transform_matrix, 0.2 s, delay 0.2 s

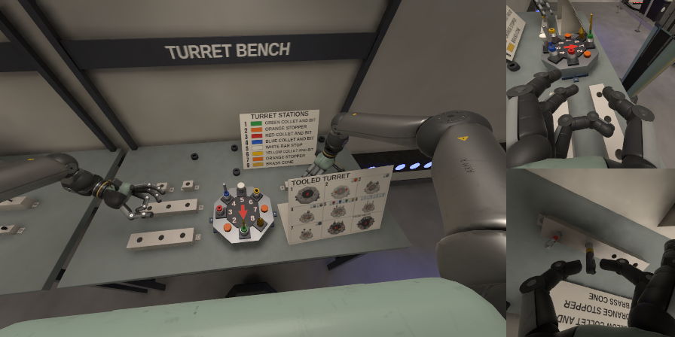R 612 -368 90, -2 5 -100, -52 85 5, 24, tips 0 -21 128, 23 102 129, 0 20 131, -23 103 129. L 446 329 198, -22 -86 -47, -97 26 -1, 36, tips 0 28 145, 23 -51 147, 0 -26 146, -23 22 97. Base. Head -5 50. Camera 133 -6 753, 64 -6 -77, -9 -100 0
right matrix: -0.855 -0.519 -0.021 0.612 -0.519 0.853 0.046 -0.368 -0.006 0.051 -0.999 0.090; gripper: 0.024; thumb: 0.000 -0.021 0.128; index: 0.023 0.102 0.129; middle: 0.000 0.020 0.131; ring: -0.023 0.103 0.129
left matrix: -0.131 -0.966 -0.224 0.446 -0.447 0.259 -0.856 0.329 0.885 -0.012 -0.465 0.198; gripper: 0.036; thumb: 0.000 0.028 0.145; index: 0.023 -0.051 0.147; middle: 0.000 -0.026 0.146; ring: -0.023 0.022 0.097
base: 0.000 0.000 0.000
head: -0.086 0.872

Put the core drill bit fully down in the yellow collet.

right matrix: -0.855 -0.519 -0.019 0.612 -0.519 0.854 0.046 -0.368 -0.008 0.049 -0.999 0.088; gripper: 0.020; thumb: 0.000 -0.019 0.128; index: 0.023 0.102 0.130; middle: 0.000 0.017 0.131; ring: -0.023 0.102 0.129
left matrix: -0.131 -0.966 -0.224 0.446 -0.448 0.259 -0.856 0.329 0.885 -0.012 -0.466 0.198; thumb: 0.000 0.028 0.144
head: -0.084 0.872
